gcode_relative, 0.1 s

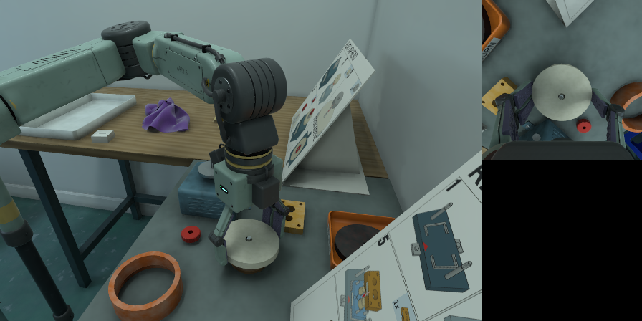R 650 94 840, 0 0 -100, -66 -75 0, 94. Base. Camera 709 -243 1185, -18 85 -50, 98 20 -1

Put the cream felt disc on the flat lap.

G91 G1 X0.0 Y0.0 Z15.3 A0.0 B0.0 C0.0 S92.4
